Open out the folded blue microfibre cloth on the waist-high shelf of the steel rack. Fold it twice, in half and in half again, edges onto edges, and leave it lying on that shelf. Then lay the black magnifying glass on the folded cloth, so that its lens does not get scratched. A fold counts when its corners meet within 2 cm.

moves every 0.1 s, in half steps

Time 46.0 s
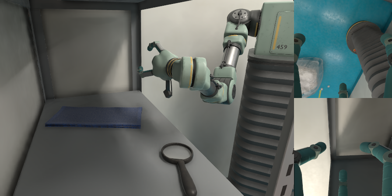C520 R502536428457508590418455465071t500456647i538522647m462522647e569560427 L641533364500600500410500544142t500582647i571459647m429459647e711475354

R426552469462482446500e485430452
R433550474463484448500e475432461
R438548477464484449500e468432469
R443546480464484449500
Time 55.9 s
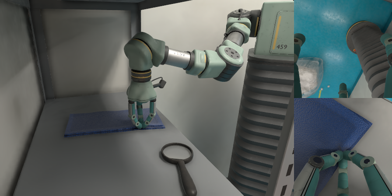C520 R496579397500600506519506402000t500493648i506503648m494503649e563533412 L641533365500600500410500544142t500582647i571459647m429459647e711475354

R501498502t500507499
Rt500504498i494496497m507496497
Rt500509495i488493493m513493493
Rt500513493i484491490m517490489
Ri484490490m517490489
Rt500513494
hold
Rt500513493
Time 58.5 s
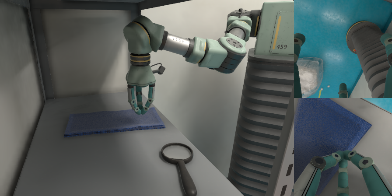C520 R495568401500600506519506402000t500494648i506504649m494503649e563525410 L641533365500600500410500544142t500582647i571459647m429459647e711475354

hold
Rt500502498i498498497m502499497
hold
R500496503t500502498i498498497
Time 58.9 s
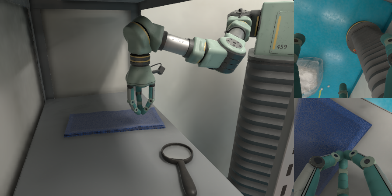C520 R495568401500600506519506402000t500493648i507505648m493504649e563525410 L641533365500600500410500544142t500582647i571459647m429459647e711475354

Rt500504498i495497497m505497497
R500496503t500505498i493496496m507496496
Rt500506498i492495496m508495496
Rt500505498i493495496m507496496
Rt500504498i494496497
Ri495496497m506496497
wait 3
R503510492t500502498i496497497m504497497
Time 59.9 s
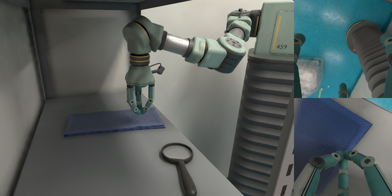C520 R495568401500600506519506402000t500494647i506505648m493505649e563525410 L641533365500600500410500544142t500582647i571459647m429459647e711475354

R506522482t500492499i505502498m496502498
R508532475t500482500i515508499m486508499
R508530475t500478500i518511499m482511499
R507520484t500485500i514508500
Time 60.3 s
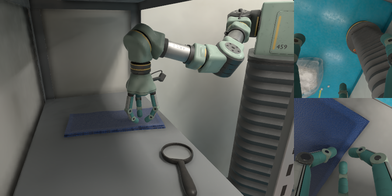C520 R496574396500600506519506402032t500474647i520512647m480512647e563529411 L641533365500600500410500544142t500582647i571459647m429459647e711475354

Rm492505500
hold
Ri501500500m499500500
hold
R500498503t500501500
R501506507
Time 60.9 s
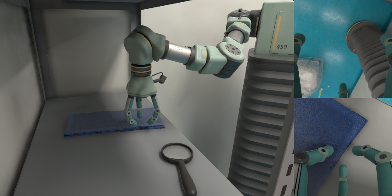C520 R496575396500600506519506402041t500471647i525514647m475515647e563530411 L641533365500600500410500544142t500582647i571459647m429459647e711475354

R499514511
R500520513
R501520507
R501512504
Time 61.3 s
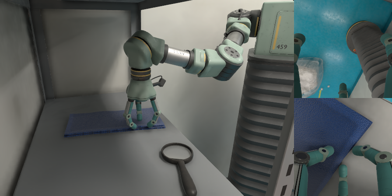C520 R496578397500600506519506402041t500472647i525514647m475515647e563532412 L641533365500600500410500544142t500582647i571459647m429459647e711475354

hold
hold
hold
R503498503t500505500i496497500m505497500
hold
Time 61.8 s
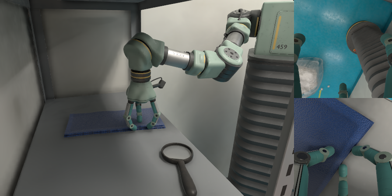C520 R496579397500600506519506402036t500474647i523513647m477513647e563533413 L641533365500600500410500544142t500582647i571459647m429459647e711475354

Rt500505500i496498500m505497500
R501498502t500505500i495498500m505497500
Rt500505500i495498500m505497500
Rt500506500i496497500m505497500
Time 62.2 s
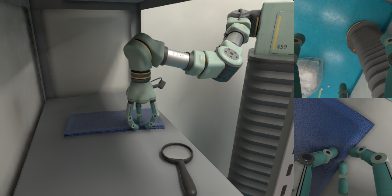C520 R496579397500600506519506402024t500480647i518511647m483510647e563533413 L641533365500600500410500544142t500582647i571459647m429459647e711475354

Rt500506500i495497500m505497500
Rt500506500i495497500m505497500
Rt500506500i495497500m505497500
Rt500506499i495497499m506496499
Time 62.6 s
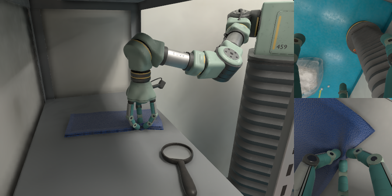C520 R496579397500600506519506402012t500487647i513507647m488507648e563533413 L641533365500600500410500544142t500582647i571459647m429459647e711475354

Rt500507499i495497499m506496499
Rt500507499i495497500m506496499
Rm506496499
Rt500501499i494497499m507496499
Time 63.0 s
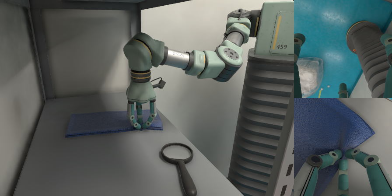C520 R496579397500600506519506402007t500489648i511506648m491506649e563533413 L641533365500600500410500544142t500582647i571459647m429459647e711475354

Ri493496498m503498498
R503494503t500506497i495497497m506496496
R500476513t500510496i491495495m510494494
R498456520t500513494i487493492m515492491
R497440527t500513494i486492492m515491491
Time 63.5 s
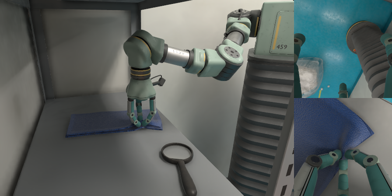C520 R495576398500600506519506402005t500490648i509506648m491506648e563531412 L641533364500600500410500544142t500582647i571459647m429459647e711475354

R498440525
R500458518
hold
hold
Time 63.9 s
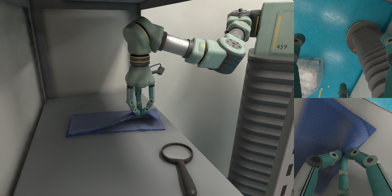C520 R495569401499600506519506402005t500490648i509506648m491506648e563526410 L641533365500600500410500544142t500582647i571459647m429459647e711475354

hold
hold
hold
R499486527492500509500
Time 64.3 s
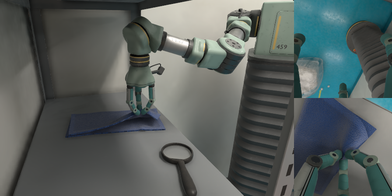C520 R495569401499600506519506402005t500490648i509506648m491506648e563526410 L641533365500600500410500544142t500582647i571459647m429459647e711475354

R496476551486500520500
R493468575479500528500
R492466586479500534500
R490466596477500535500
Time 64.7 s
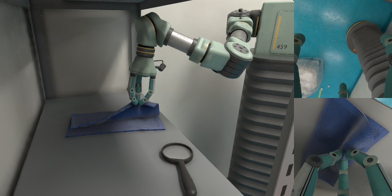C520 R493564414482598493519497402005t500490647i509506648m491506648e568529409 L641533365500600500410500544142t500582647i571459647m429459647e711475354

R488468603478500532500
R484476611484502519500
R483488615494502502500
R482502608505502485500
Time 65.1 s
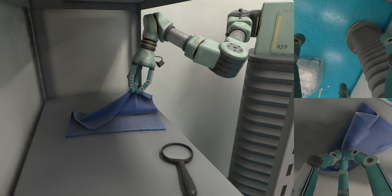C520 R489560433472595485519490402005t500491647i509506648m491506648e565529410 L641533365500600500410500544142t500582647i571459647m429459647e711475354

R481514598515502471500
R482522587518502463500
R485524581520502462500
R487530577516502470500
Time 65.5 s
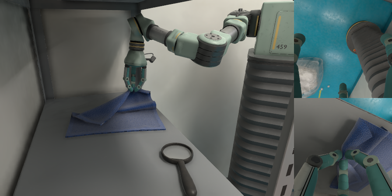C520 R487565448493600496517497401005t500491647i509506648m491506648e551522416 L641533365500600500410500544142t500582647i571459647m429459647e711475354

R489536576513502478500
R490540572
R492538562503500495500
R497526539m515490491
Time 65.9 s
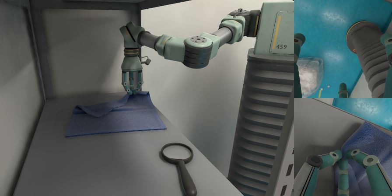C520 R485572461501600500516500401005t500490647i509506648m491506648e543525424 L641533365500600500410500544142t500582647i571459647m429459647e711475354

hold
hold
hold
hold
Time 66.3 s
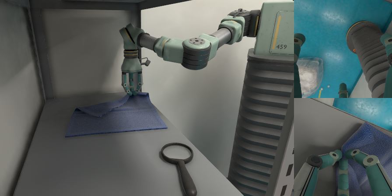C520 R484573462501600501516500401005t500490648i509506648m491506648e542526425 L641533365500600500410500544142t500582647i571459647m429459647e711475354

hold
hold
R504496502
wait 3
R503496500t500511494i487492492
Rt500505496i493495494m508494494
R503494500t500493498i504502497m496501497
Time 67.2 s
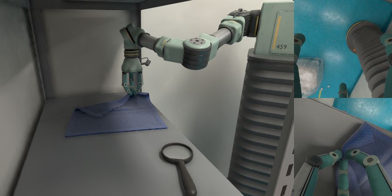C520 R485573462501600501516500401005t500490647i509506648m491506648e542526425 L641533365500600500410500544142t500582647i571459647m429459647e711475354

R501492502t500486499i511506499m488506498
R501490502t500485500i512507500m487507499
hold
R504490502t500497501m495503501
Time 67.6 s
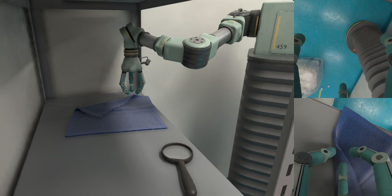C520 R485572461501600501516500401032t500475646i520512646m480512646e542525425 L641533365500600500410500544142t500582647i571459647m429459647e711475354

R503486500i501501500
R496472493500506503500t500501500
R489462481500512503500
R477470461500524506500
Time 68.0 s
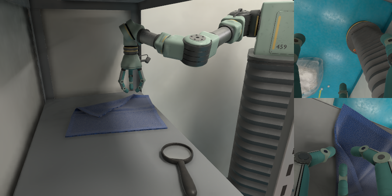C520 R484568460500600501513501401034t500475647i522513646m478513647e542523424 L641533365500600500410500544142t500582647i571459647m429459647e711475354

R467486446500532506500
R460498435498538507500
R457502431498540507500
R458502433499540508500
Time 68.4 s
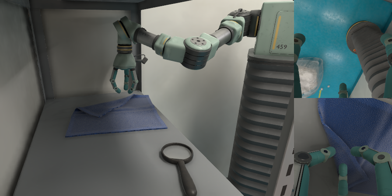C520 R477567449496600501491500400034t500475647i522513646m478513647e542527425 L641533365500600500410500544142t500582647i571459647m429459647e711475354

R460502435499540508500
R460502435499540508500
R460502435497540508500
R460502435497540508500
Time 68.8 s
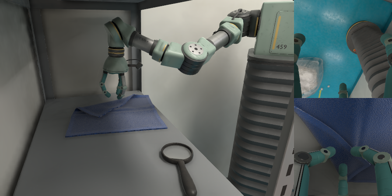C520 R468568437492600502467500406034t500475647i522513646m478513647e539531430 L641533365500600500410500544142t500582647i571459647m429459647e711475354

R460502435498540510500
R461500433499540508500
R460500435499540508500
R464498439497536508500
